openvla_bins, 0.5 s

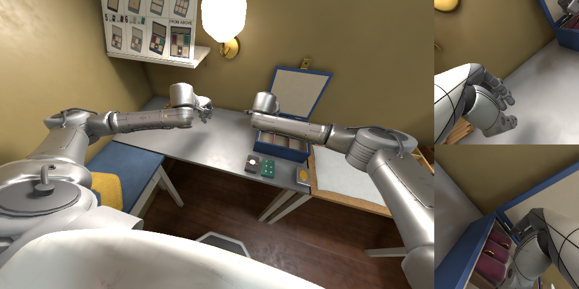R 287 -124 760, 40 60 70, 34 -80 49, 73, tips 9 -10 133, 16 110 135, 7 47 80, -11 44 70. L -52 -127 705, 4 55 84, -39 78 -49, 17, tips 16 -34 134, 26 -67 136, 7 -67 135, -11 -43 71. Base. Camera 604, 0 -63 -78

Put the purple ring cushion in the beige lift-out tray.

128 128 128 128 128 128 183 128 128 128 128 121 132 128 128 128 128 128 128 128 128 128 128 128 128 43 128 128 128 128 128 128 128 128 128 128 128 128 128 128 128
